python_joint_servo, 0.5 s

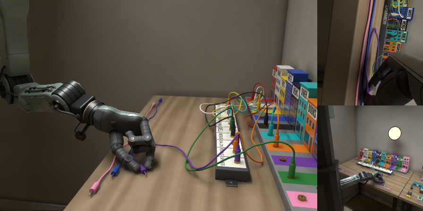R joints 73 -14 115 26 -37 -94, 266 -469 13, -9 -85 -52, 99 -15 7, 0, tips 19 45 146, 21 72 149, 8 53 84, -13 48 75. Torso joints 541. Base. Camera 12 -1022 330, 46 84 -28, 88 -48 -1
arm.servo_j([1.267, -0.248, 2.011, 0.459, -0.639, -1.644])
arm.gripper.move(0.000)
arm.move_thumb(0.019, 0.045, 0.146)
arm.move_index(0.021, 0.072, 0.149)
arm.move_middle(0.008, 0.053, 0.084)
arm.move_ring(-0.013, 0.048, 0.075)
torso.move(0.541)
base.move(0.000, 0.000, 0.000)

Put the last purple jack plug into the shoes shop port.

arm.servo_j([1.261, -0.235, 2.066, 0.401, -0.709, -1.554])
arm.move_thumb(0.020, 0.053, 0.144)
arm.move_index(0.023, 0.059, 0.146)
arm.move_middle(0.008, 0.053, 0.077)
arm.move_ring(-0.013, 0.050, 0.069)
